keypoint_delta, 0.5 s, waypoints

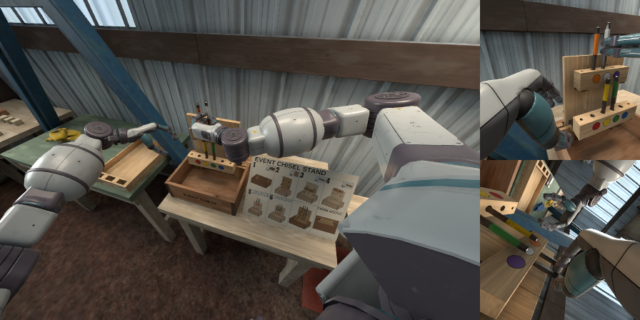R -134 339 601, -4 2 100, -100 4 -4, 8, tips 22 42 153, 30 71 155, 6 71 155. L -337 476 601, 63 77 5, -37 36 -86, 69, tips 21 -13 153, 30 -102 154, 6 -103 154. Base. Head -32 44. Camera 735, 0 69 72, 100 0 0

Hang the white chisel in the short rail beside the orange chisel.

R500511499492501500508500501t501505499i500497499m500498499 L500500500498502496502499504t500500500i500500500m500499500 B500500500
